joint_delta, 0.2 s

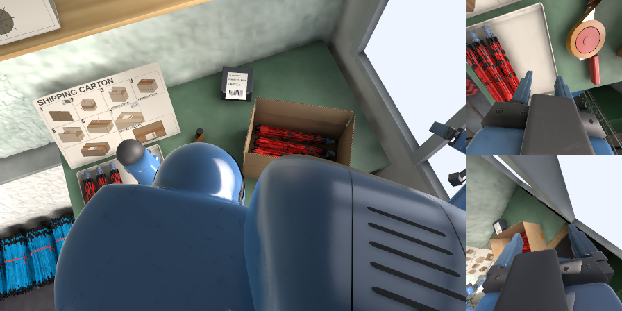R joints 10 22 118 27 -107 4, 594 -209 447, 53 34 -77, 12 -94 -33, 94. L joints 73 -6 111 6 -102 -48, 198 518 184, 12 1 -99, 40 -91 4, 47. Torso joints 841. Base. Camera -58 82 1416, 32 17 -93, 47 -88 0

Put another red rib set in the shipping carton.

R500500500499500500500 L579526429488551513500 B500500500
